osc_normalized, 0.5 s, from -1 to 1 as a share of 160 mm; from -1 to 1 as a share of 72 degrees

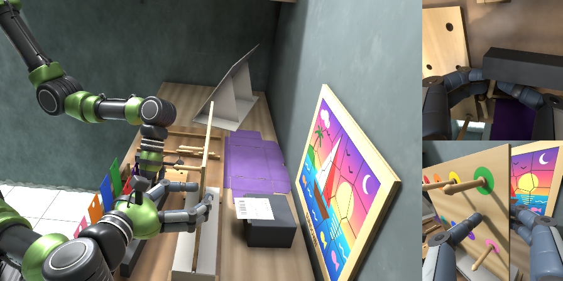R 636 -394 228, 91 41 0, 41 -91 0, 31, tips 0 -25 145, 12 24 147, -12 23 146. L 550 -125 17, 4 13 -99, -30 -94 -14, 12, tips 0 15 129, 12 -14 130, -12 -15 130. Base. Camera 565 -845 614, 16 85 -50, 99 -13 9

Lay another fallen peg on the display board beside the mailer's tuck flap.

[0.000, 0.000, 0.000, 0.000, 0.000, 0.000, 0.52, 0.000, 0.000, 0.000, 0.000, 0.000, 0.000, 0.000, 0.000, 0.000, 0.000, 0.000, 0.000, 0.000, 0.000, 0.000, 1.00, 0.000, -0.040, -0.002, 0.000, 0.038, 0.001, 0.000, 0.038, 0.001, 0.000, 0.000, 0.000]
